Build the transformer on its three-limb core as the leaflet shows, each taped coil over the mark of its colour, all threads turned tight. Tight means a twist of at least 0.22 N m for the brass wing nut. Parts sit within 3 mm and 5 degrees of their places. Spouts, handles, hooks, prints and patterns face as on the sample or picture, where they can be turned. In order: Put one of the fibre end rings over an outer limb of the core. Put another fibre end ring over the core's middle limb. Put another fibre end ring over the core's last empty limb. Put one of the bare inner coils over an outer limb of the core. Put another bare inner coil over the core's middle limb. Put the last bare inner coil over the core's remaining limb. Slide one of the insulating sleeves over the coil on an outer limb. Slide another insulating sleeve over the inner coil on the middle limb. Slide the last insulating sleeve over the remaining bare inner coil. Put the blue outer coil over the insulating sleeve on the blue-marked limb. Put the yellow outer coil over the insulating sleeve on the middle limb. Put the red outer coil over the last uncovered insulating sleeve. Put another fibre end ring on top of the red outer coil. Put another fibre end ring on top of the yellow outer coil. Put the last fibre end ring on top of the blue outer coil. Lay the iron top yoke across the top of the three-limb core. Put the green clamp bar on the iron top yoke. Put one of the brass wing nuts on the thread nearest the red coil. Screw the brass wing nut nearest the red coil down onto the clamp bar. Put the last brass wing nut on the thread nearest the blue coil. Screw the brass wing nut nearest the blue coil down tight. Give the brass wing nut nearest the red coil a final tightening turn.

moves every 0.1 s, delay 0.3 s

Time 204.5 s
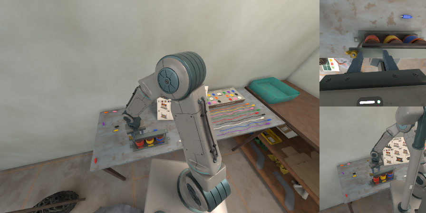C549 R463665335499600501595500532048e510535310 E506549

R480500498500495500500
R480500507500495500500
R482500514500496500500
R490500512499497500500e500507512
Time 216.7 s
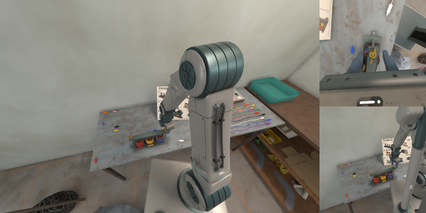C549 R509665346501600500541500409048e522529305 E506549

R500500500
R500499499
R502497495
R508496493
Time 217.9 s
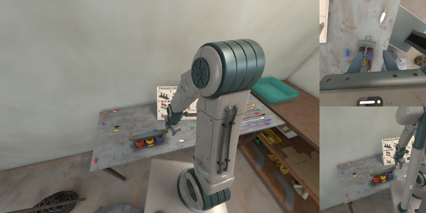C549 R518664341500600501546501411049e528527302 E506549

R477500493499496500500
R477500502500496500500
R483500511500496500500
R490500518500496500500
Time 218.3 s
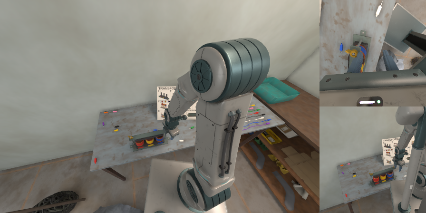C549 R513664334500600500550500413048e527525298 E506549

R500500523500496500500
R509500523500496501500
R518500519500497501500
R523500512500497500500
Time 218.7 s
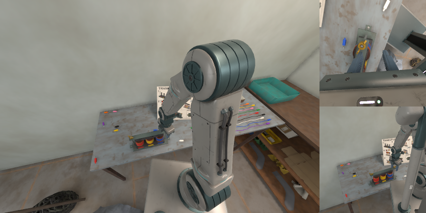C549 R508664339501600500555500416048e524527300 E506549

R525500504501497500500
R521500494501496500500
R515500485500497500500
R507500480500497499500
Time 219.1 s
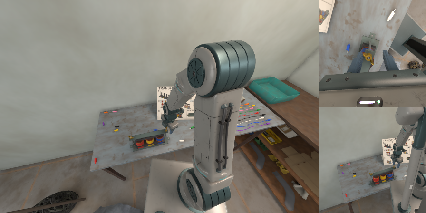C549 R514664345500600500559500419048e527528304 E506549

R497500477500497499500
R488500479500496500500
R480500485499496500500
R478500494499496500500
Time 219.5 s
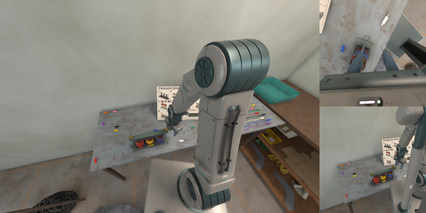C549 R519664340500600501562500422048e530526302 E506549

R478500504500496500500
R484500512500496500500
R492500519500496500500
R500500523500496501500
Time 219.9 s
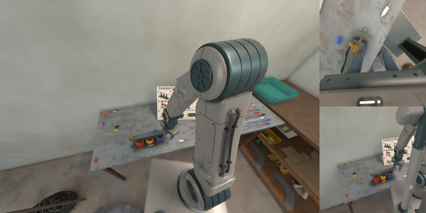C549 R512664335500600500566500425048e527526299 E506549

R510500524500497501500
R518500519500497500500
R523500512501497500500
R523500502501496500500
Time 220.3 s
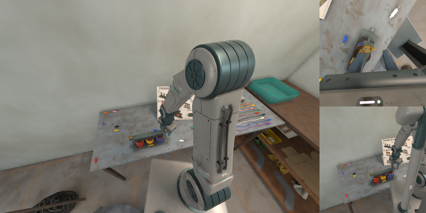C549 R510664342500600500570500429048e526527303 E506549

R520500492500496500500
R514500485500496500500
R505500479500497500500
R496500477500497500500
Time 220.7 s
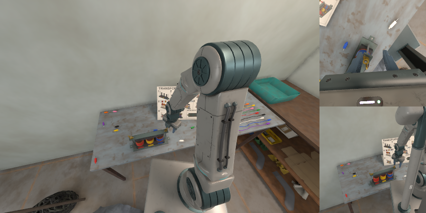C549 R518664346500600500574501432049e530528305 E506549

R487500479500496499500
R481500485499496499500
R478500494500496500500
R480500505500497501500
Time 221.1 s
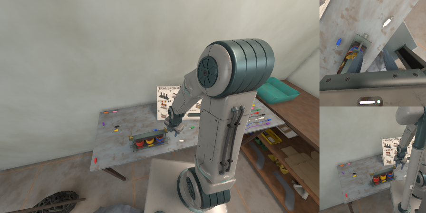C549 R519664338500600501576501436048e531526301 E506549

R485500514500496500500
R492500521500496500500
R501500525500496500500
R510500524500497501500
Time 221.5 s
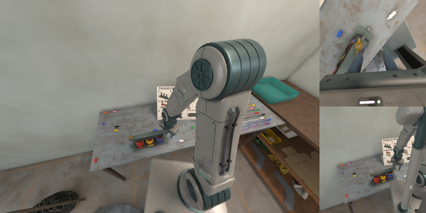C549 R511664337500600500580500439048e527526300 E506549

R518500520500497501500
R522500512500497500500
R522500501500497500500
R519500492501497500500
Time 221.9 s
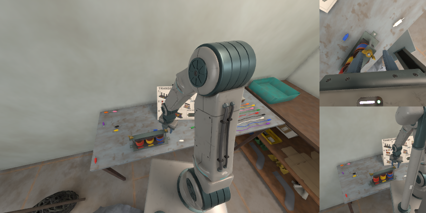C549 R512664346500600500583500444048e528528305 E506549

R513500483501496500500
R505500478500496499500
R495500476499496499500
R487500480500497500500
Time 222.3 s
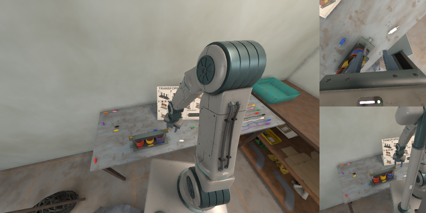C549 R520664346499600500585501448049e532528306 E506549

R482500486500496500500
R480500495500496500500
R480501506499496500500
R485501515499496500500e498505511
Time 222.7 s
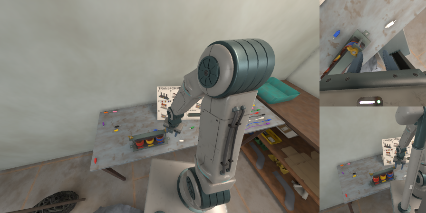C549 R518664337500600501588500452048e531526301 E506549

R493500521500496500500e503506514
R498499522500494501500e505505513
R497499517500489501500e503504510
R494501510501483500500e501503507
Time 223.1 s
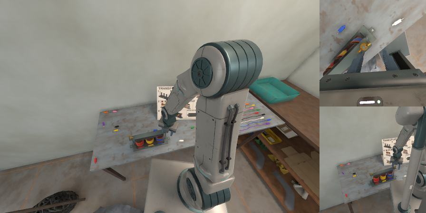C549 R511664340500600500590500457048e529527303 E506549

R495504503501480500500
R498506500500480500500
R501506500500480500500
R500505500500479500500
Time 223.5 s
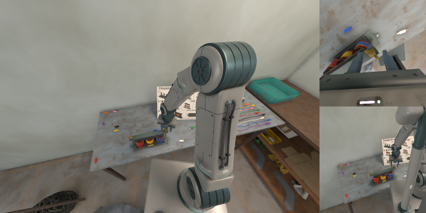C549 R510665346500600500596500473048e530529307 E506549

R500503500500476500500
R500501500500478500500
R501500500500486500500
hold
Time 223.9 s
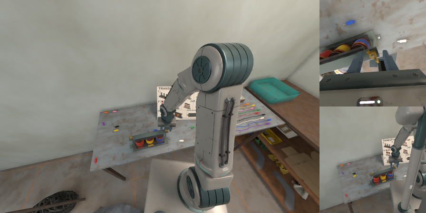C549 R509667346500600500600500502048e531530310 E506549

R500500500
hold
R500500500500500500460
hold
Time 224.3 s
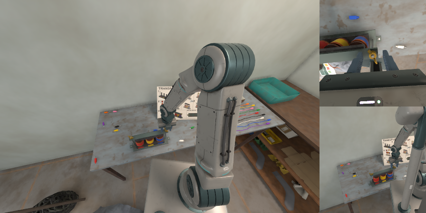C549 R509667346500600500598500519048e533531311 E506549

hold
hold
R500500500500501500500
R500500500500511500500
R500500500500525500500
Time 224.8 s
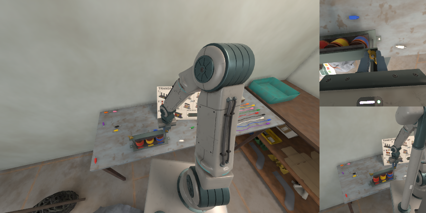C549 R509667346500600500598500519016e532531311 E506549

R500500500500541500500
R500500500500552500500
R500500500500557500500
R500500500500559500500
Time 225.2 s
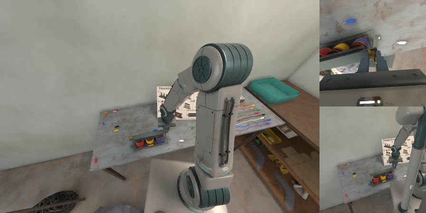C549 R509667346500600500600500497016e531531311 E506549

R500500500500559500500
R500500500500559500500
R500500500500559500500
R500500500500559500500
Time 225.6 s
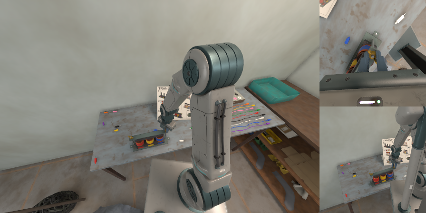C549 R509667346500600500568500427016e525530308 E506549

R500500500500559500500
R499500500500560500500
R500500500500560500500
R500500500500559500500
